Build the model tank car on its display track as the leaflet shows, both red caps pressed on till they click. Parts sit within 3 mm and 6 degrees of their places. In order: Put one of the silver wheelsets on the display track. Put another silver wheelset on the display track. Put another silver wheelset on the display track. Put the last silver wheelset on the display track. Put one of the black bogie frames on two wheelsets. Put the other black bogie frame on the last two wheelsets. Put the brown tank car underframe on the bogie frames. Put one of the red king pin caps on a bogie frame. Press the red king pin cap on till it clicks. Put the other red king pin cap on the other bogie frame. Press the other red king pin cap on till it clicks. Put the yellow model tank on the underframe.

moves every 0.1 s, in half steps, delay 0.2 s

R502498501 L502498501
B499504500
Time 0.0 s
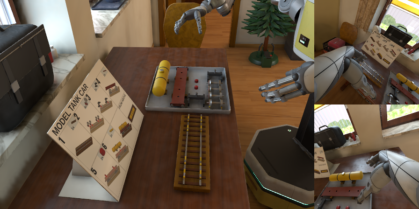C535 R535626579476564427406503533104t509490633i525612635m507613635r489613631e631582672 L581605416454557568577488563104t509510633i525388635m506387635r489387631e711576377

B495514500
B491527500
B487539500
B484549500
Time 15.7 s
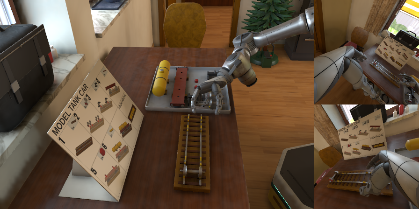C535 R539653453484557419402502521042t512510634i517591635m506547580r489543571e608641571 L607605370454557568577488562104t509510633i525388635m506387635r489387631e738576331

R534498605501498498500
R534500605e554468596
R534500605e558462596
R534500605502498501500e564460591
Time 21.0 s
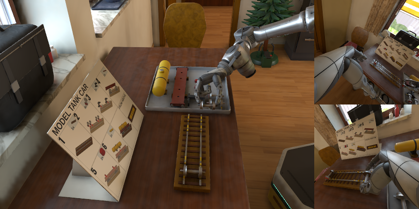C535 R539652456487558419402502518033t513515634i517582635m507548568r489547560e606640569 L607605370454557568577488563104t509510633i525388635m506387635r489387631e738576331

R464498399t501518498e473502391
R464498399t501518497e478496388
R464498399t501518497e483492386
R464498401t501518497e490488384
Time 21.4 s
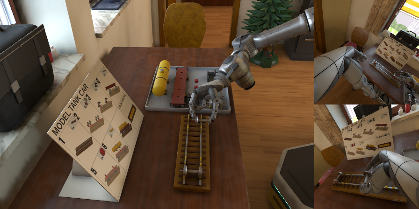C535 R531652434486557419402503518034t513515634i517582635m507548568r489547560e600640546 L607605370454557568577488563104t509510633i525388635m506387635r489387631e738576331

R465498405497502501500t501518498e495482387
R469500413t501518498
R477512434t501518498
R485524460t501518497
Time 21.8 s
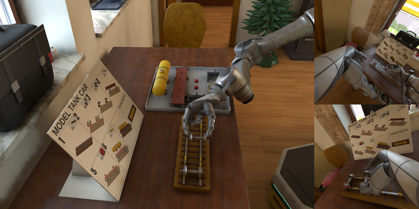C535 R524652414487557419402503518033t513515634i517582635m507548568r489547560e598637528 L607605370454557568577488563104t509510633i525388635m506387635r489387631e738576331

R493530483t501518497
R497526497t501518497
R499514504t501518498
Rt501518498
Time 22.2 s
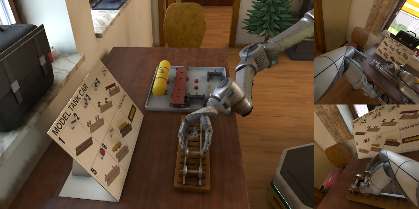C535 R521658403486556419402502519033t513515634i517582635m507548568r489547560e601637514 L607605370454557568577488563104t509510633i525388635m506387635r489387631e738576331

R503500503t501518498
Rt501518497
R501498503t501518497
R499500504t501518497
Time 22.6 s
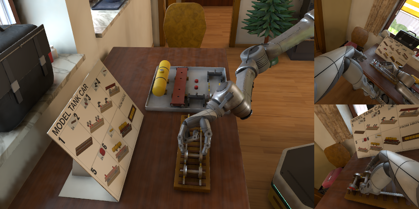C535 R521659403486556419402502519034t513515634i517582635m507548568r489547560e601638514 L607605370454557568577488563104t509510633i525388635m506387635r489387631e738576331

R499502504t501518498
R501508504498500499500t500518498
R501512503t500518498
R501512503t501518497
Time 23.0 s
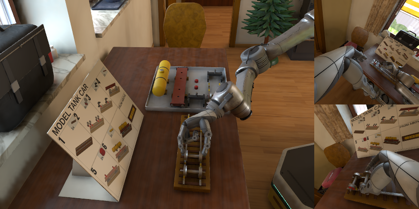C535 R520660404486556419402502519034t513515634i517582635m507548568r489547560e601638514 L607605370454557568577488563104t509510633i525388635m506387635r489387631e738576331

R501506503t501518497
R503502503t500518497
Rt500518498
Rt500518498
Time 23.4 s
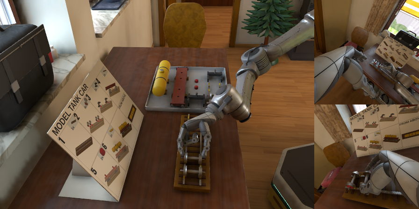C535 R520662404486556418402503519033t513515634i517582635m507548568r489547560e602640514 L607605370454557568577488563104t509510633i525388635m506387635r489387631e738576331

Rt500518498
Rt500518497
Rt500518497
Rt500509499i501491499
Rt500500501i500499500
Rt500499500i500501500
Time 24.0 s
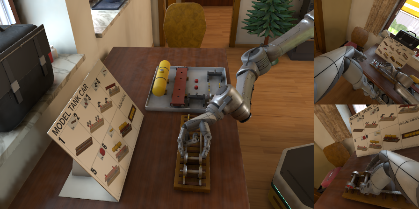C535 R520662404486556418402503519034t513515634i517582635m507548568r489547560e602640514 L607605370454557568577488563104t509510633i525388635m506387635r489387631e738576331

hold
R502494501t500500499i500501500
R502484501t500499500
R503470505t499495500i500505500m500500501e490480505
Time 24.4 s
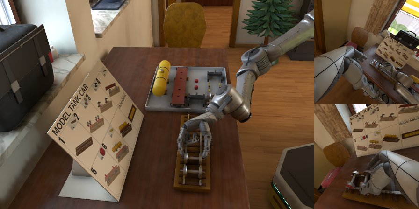C535 R520662404486556418402503519036t512513634i517584636m507548568r489547560e602640514 L607605370454557568577488563104t509510633i525388635m506387635r489387631e738576331

R503454509i500507500m500499506r500498505
R508456521t500498500
R517474539t500501500m500500507r500499506
R524490564m500500506r500499506
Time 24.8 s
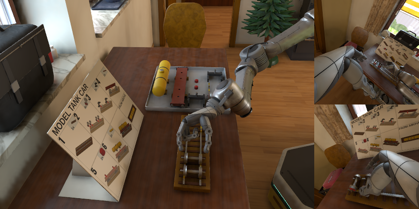C535 R521656405486555418402503519043t512509634i517590636m507547572r489545563e600637516 L607605370454557568577488563104t509510633i525388635m506387635r489387631e738576331

R531494583m500500505r500499505e497516591
R535498595502498501500e500514602
R538500600r500499502e507512605
R538498600m500500501e514510603
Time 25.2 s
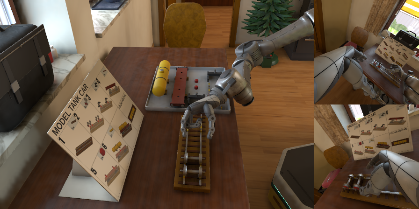C535 R526654419485556418402502520043t512510634i517591636m507547579r489544570e599639530 L607605370454557568577488562104t509510633i525388635m506387635r489387631e738576331

R538498600501498498500e518506602
R538500600e522504599
R538498600e526498598
R538498600e530494597
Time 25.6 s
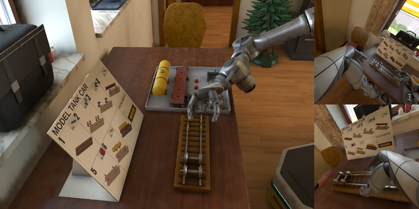C535 R534654440485557419402502519042t512510634i517591636m507547580r489543571e602642553 L607605370454557568577488562104t509510633i525388635m506387635r489387631e738576331

R540498600503500499500e537490597
R540500600e541486597
R538500600e546482594
R538500600e551478593
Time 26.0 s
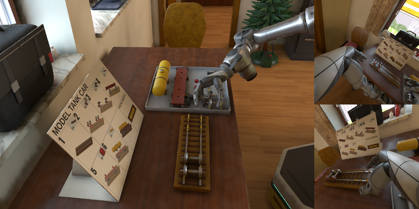C535 R542653461485558420402502520042t512510634i517591636m507547580r489543571e609641574 L607605370454557568577488562104t509510633i525388635m506387635r489387631e738576331

R537500602
R537500602
R539500598502498501500
R535508590
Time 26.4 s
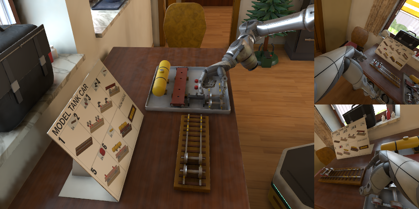C535 R551654485485558420402502520042t512510634i517591636m507547580r489543571e623636599 L607605370454557568577488562104t509510633i525388635m506387635r489387631e738576331

R529526576e557476558
R519534554e543490536
R511530531e526504517
R506518514e513508504
